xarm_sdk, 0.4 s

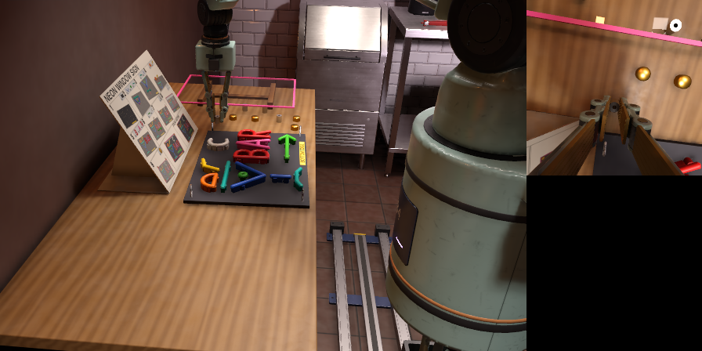R 599 -824 42, 0 0 -100, -100 -3 0, 16. Base. Camera 336 771 694, 6 -87 -48, -100 -8 2
arm.set_servo_cartesian([598.6, -823.7, 42.4, 179.9, -0.1, -88.3])
arm.set_gripper_position(80)
base.move(0.0, 0.0, 0.0)

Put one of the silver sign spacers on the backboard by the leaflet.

arm.set_servo_cartesian([598.4, -813.0, 104.7, 179.8, 0.1, -88.3])
arm.set_gripper_position(41)
base.move(0.0, 0.1, 0.0)
